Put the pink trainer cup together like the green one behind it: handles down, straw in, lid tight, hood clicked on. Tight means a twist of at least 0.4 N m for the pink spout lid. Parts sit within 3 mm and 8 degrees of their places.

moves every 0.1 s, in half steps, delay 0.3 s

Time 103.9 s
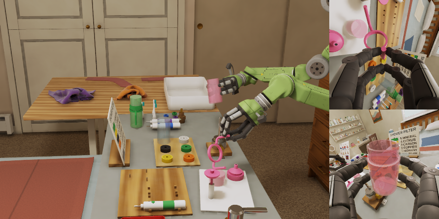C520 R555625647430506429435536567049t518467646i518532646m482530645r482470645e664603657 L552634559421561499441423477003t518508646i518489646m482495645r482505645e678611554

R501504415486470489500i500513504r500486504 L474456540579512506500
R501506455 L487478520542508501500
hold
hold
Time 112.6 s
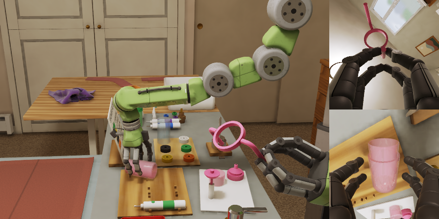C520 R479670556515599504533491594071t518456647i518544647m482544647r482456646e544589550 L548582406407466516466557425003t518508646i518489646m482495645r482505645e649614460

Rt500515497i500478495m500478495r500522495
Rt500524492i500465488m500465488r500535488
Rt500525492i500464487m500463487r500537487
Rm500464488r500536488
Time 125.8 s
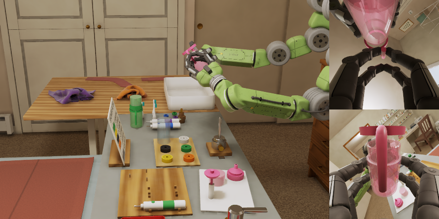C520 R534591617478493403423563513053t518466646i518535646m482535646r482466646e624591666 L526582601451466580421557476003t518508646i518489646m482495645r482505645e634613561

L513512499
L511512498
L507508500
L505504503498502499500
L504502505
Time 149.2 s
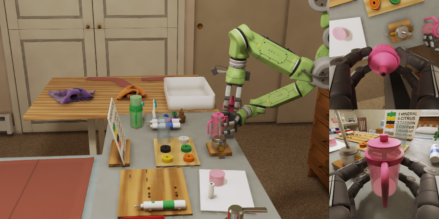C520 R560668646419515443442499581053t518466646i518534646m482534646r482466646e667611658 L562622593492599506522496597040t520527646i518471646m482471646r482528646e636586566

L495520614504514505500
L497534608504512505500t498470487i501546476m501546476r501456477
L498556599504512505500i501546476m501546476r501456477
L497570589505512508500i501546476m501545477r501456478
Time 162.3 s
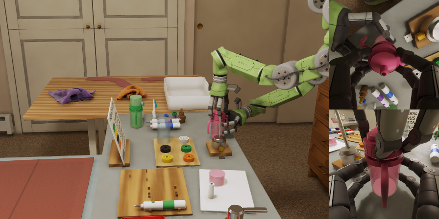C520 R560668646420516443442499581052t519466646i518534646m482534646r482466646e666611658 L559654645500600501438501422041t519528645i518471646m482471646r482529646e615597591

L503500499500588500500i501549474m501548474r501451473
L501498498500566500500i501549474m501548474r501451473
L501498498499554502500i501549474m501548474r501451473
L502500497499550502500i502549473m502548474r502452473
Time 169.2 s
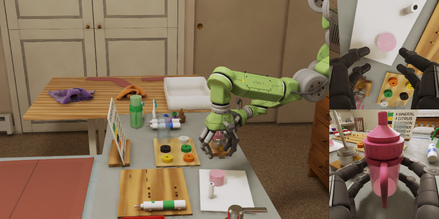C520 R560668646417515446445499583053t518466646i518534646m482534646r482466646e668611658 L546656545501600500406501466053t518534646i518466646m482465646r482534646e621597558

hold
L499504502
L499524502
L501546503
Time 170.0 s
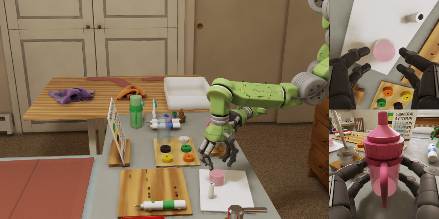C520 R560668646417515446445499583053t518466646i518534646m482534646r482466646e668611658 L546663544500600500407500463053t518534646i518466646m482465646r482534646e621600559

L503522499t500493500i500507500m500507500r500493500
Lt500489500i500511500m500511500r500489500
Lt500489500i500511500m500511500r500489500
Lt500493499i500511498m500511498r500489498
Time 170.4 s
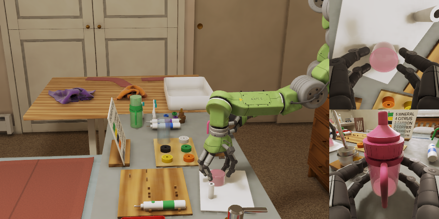C520 R560668646417515446445499583053t518466646i518534646m482534646r482466646e668611658 L546672544500600500407500463049t518532646i518467646m482467646r482533646e621602558

Lt500479492i500531488m500531488r500469488
Lt500466482i500548472m500548472r500452472
Lt500463479i500552467m500551467r500449467
Li500550468m500550469
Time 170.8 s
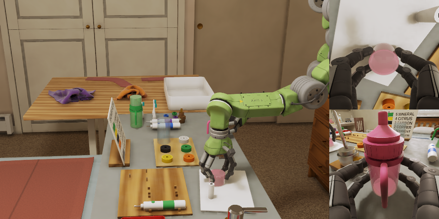C520 R560668646417515446445499583053t518466646i518534646m482534646r482466646e668611658 L546672544500600500407500463036t518526647i518473646m482473646r482526646e621602558

Lt499466482m500549470r500452470
hold
hold
L501464506
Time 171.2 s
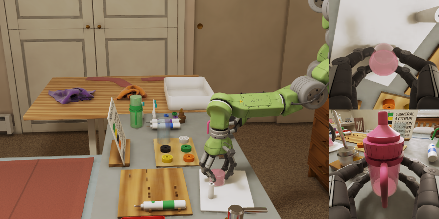C520 R560668646417515446445499583053t518466646i518534646m482534646r482466646e668611658 L546672544500600500407500463031t519522645i518475645m482475645r482523645e621602559

L503428514
L506406535498500503500
L510402554498500503500
L511400564498500503500
L510400566498500503500
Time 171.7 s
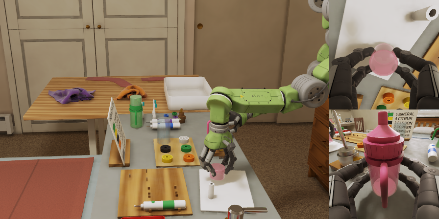C520 R560668646417515446445499583053t518466646i518534646m482534646r482466646e668611658 L546662546500600500407499463031t519522645i518475645m482475645r482523645e623599560

L512410570498500503500
L512422577500500504500
L514440588500500504500
L516456596498500503500
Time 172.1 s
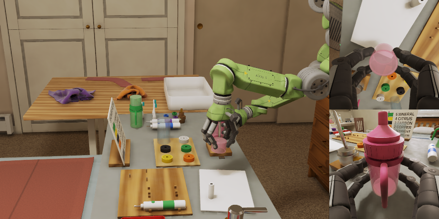C520 R560668646417515446445499583053t518466646i518534646m482534646r482466646e668611658 L548642559496600497407495463031t519522645i518475645m482475645r482523645e627592563

L520474606e500490522
L520490613499500502500e496496524
L519498617500500504500
L518500619500500504500
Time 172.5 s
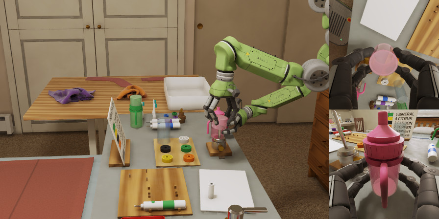C520 R560668646417515446445499583053t518466646i518534646m482534646r482466646e668611658 L551629580493600495407491463031t519522645i518475645m482475645r482523645e628588567

L519502617500500504500
L518502619500500504500
L519504617500500504500
L519508617500500504500
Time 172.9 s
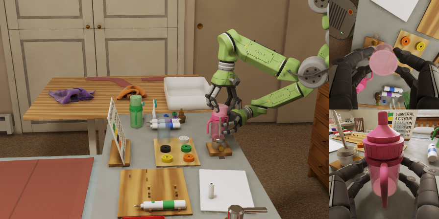C520 R560668646417515446445499583053t518466646i518534646m482534646r482466646e668611658 L555629605489599493408488463031t519522645i518475645m482475645r482523645e627587573

L520516616500502504500
L520524613500502504500
L516536596500500504500
L512548574
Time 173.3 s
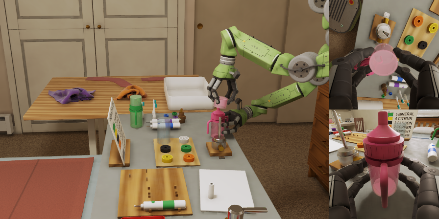C520 R560668646417515446445499583053t518466646i518534646m482534646r482466646e668611658 L559631630486599491408484464031t519522645i518475645m482475645r482523645e622585584

L507554540501500503500
L504554512
L502536497
hold
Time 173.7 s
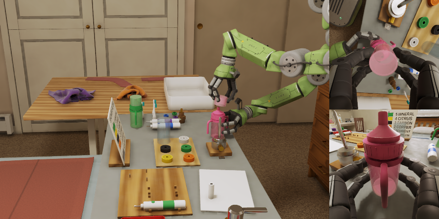C520 R560668646417515446445499583053t518466646i518534646m482534646r482466646e668611658 L561638646485598490409482464031t519522645i518475645m482475645r482523645e620585593

L499502497
hold
hold
L500504500
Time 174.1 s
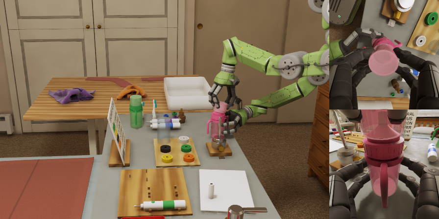C520 R560668646417515446445499583053t518466646i518534646m482534646r482466646e668611658 L561644646484598490409481464032t519523645i518475645m482475645r482524645e620587593

L500506500
Rt501526492i499463487m499462486r499539484 L498506499
Ri499463487m499462486r499539484 L496504495
Ri499462487m499462486r499539484 L494502494
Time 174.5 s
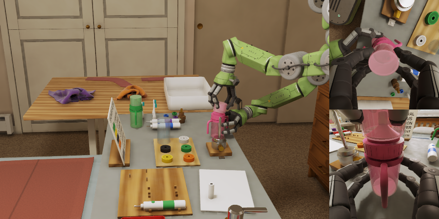C520 R560668646417515446445499583053t518466646i518534646m482534646r482466646e668611658 L561644646484598490409481464033t519524645i518474645m482474645r482525645e620587593

Ri499462487m499462486r499539484 L494502494
Ri499462487m499462486r499539484 L496504495502500497500
L498504496504500493500
L498504496505500492500
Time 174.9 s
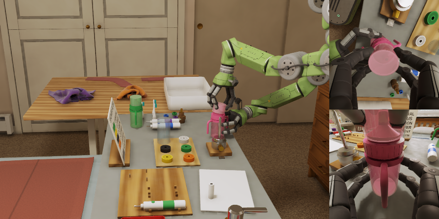C520 R560668646417515446445499583053t519466646i518535646m482534646r482466646e668611658 L560645646484598490409481464034t519524645i518474645m482474645r482525645e619588593

L498504496507500490500
L498504496509500489500t499466482i501550468m501550469r501451469
L498504496509500489500
L498504496508500488500
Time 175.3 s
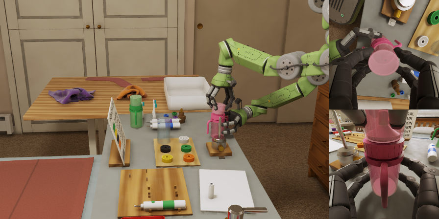C520 R560668646417515446445499583053t519466646i518535646m482534646r482466646e668611658 L559645645490599494408488463034t519524645i518474645m482474645r482525645e617587592

L499504497508500488500i501550468m501550469r501451469
Li501550468m501550469r501451469
Li501550468m501550469r501451469
Li501550468m501550469r501451469
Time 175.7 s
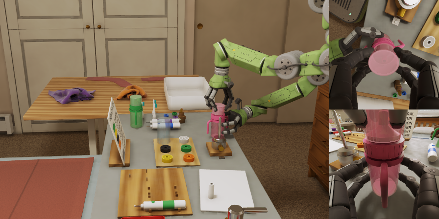C520 R560668646417515446445499583053t519466646i518535646m482534646r482466646e668611658 L559646645499600500407499463034t520524645i518474645m482474645r482525645e615586591

Li501550468m501550469r501451469
Lt498466483i501550468m502550469r502451469
Li502550468m502550469r502451469
L501502498i502550468m502550469r502451469
L501504498i502550468m502550469r502451469
Li502550468m502550469r502451469
Li502550468m502550469r502451469
Li502550468m502550469r502451469
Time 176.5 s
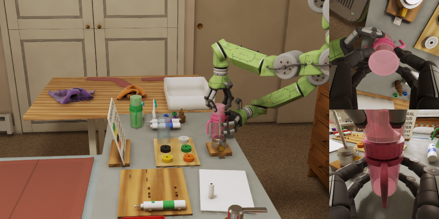C520 R560668646417515446445499583053t519466646i518535646m482534646r482466646e668611658 L559646645499600501407500463034t519524645i518474645m482474645r482525645e615586591

Li502550468m502550469r502451469
L501506498i502550468m502550469r502451469
L501510498i502550468m502550469r502451469
L501516498i502550468m502550469r502451469
L502522497i502550468m502550469r502451469
L502524497i502550468m502550469r502451469
L502528497t499465481i500550469
L501528498
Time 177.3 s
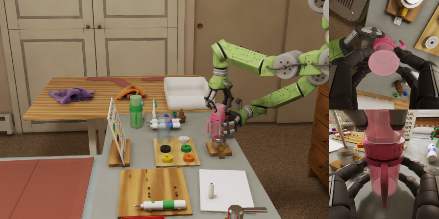C520 R560668646417515446445499584053t519466646i518535646m482534646r482466646e668611658 L559647645499600501407499463034t519524645i518474645m482474645r482525645e615587591

L502530497
hold
hold
Rt500513497i500479496m500479495r500521495 L502516497t499481493i500529489m500529489r500472489
Rt500501500i500499500m500499500r500501500 L501504498t500500501i500501500m500501500r500499500
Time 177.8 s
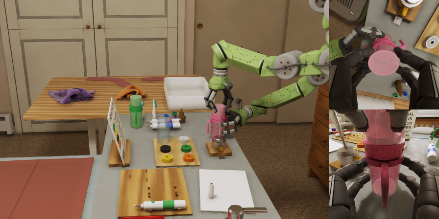C520 R560668646417515446445499584053t519466646i518535646m482535646r482466646e668611658 L559647645499600501407499463034t520523645i518474645m482474645r482524645e614587591

Rt500499500i500501500m500501500r500499500 L501502498500500500500t500501500i500499500m500499500r500500501
Rt500498500i500501500m500501500r500499500 L501502498t500501500i500499500m500499500r500501500
Rt500498500i500501500m500501500r500499500 Lt500501499i500499500m500499500r500501500
Rt500498500i500502500m500502500r500498500 Lt500502499i500499500m500499500r500501499
Rt500495500i500505500m500505500r500495500 Lt499507500i500494500m500494500r500507500
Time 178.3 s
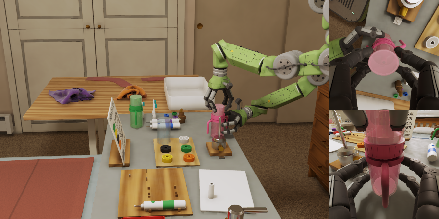C520 R560668646417515446445499583057t519464646i518537646m482537646r482464646e668611658 L559647645500600501407500463038t520526645i518472645m482472646r482527646e615586591

Lt499509501i500493501m500493501r500509500
Ri500503500m500503500 Lt499507502r500508501
R503500502t500498500i500502500m500502500r500497500 L501496498r500504501
R512498518500494500500t500493501i500506500m500507500r500493501 L503474499t499503500i500497500m500497500r500503500
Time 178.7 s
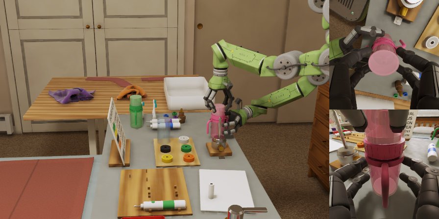C520 R560668646417515446445499583065t519460646i518541647m482541646r482460646e668611658 L559647645499600501407500463049t519532645i518467646m482467646r482532646e615587591

R524498532t500488501i500511500m500511500r500488501 L503450499t499502500r500502500
R529496543m500510500 L501436498i500498500
R530494546 L501432498
R531488548 L501428498t500501500
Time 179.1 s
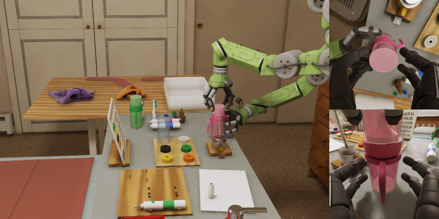C520 R562667650419515444443499582077t519453647i518546647m482547647r482454647e668611657 L559641645499600501407500463058t518537646i518463646m482463646r482537646e615584591

R532484549 L502432497
R533478552 L502456497
R531478551 L501484498
R520486532
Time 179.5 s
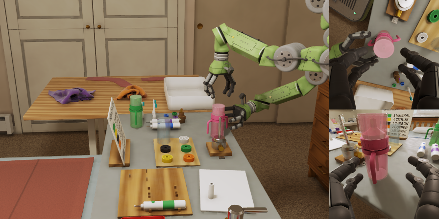C520 R570664661419516444443499582090t519447647i518552647m482552647r482447647e668610656 L559625645499600501407499463060t518538646i518462646m482462646r482538646e614577592

R507496512
hold
hold
hold
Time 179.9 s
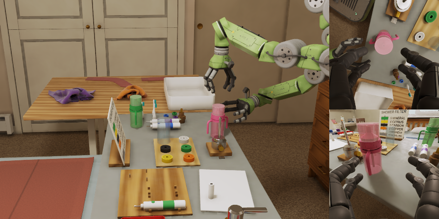C520 R573662667419516444443499582090t519447647i518553647m482553647r482447647e667610655 L559624645499600501407500463060t518538646i518462646m482462646r482538646e614576592

hold
hold
R500500496
hold
Re497494505
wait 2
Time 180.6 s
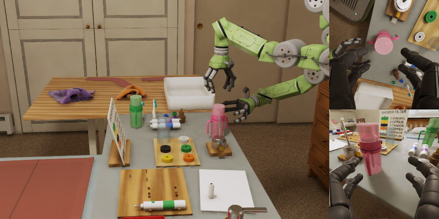C520 R573662667419516444443499582090t519447647i518553647m482553647r482447647e667610655 L559624645499600501407500463060t518538646i518462646m482462646r482538646e614576592

hold
hold
hold
hold
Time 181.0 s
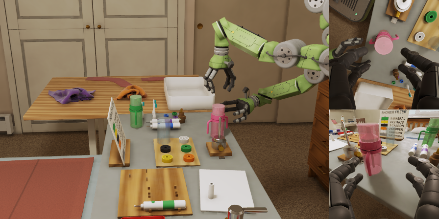C520 R573662667419515444443499582090t519447647i518553647m482553647r482447647e667609655 L559624645499600501407500463060t518538646i518462646m482462646r482538646e614576592

hold
hold
hold
hold
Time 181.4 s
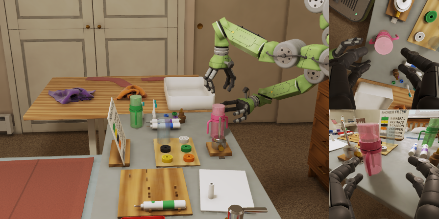C520 R573662667419516444443499582090t519447647i518553647m482553647r482447647e667609655 L559624645499600501407500463060t518538646i518462646m482462646r482538646e614576592

hold
hold
hold
hold
